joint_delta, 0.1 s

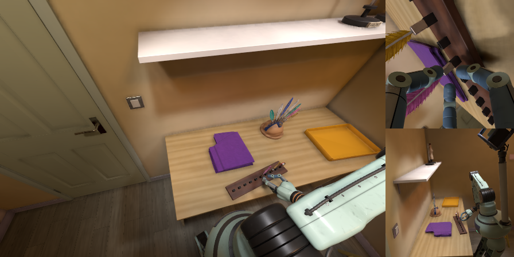R joints 92 66 126 -85 -61 -135, 155 -318 60, 82 0 -57, -29 87 -41, 21, tips 0 -18 147, 16 9 146, -16 9 146. Torso joints 304. Base. Camera 42 179 834, 60 -26 -76, -40 -92 0

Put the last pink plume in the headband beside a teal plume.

R494503498507499499499t500501500i499500501m501500501 B500500500
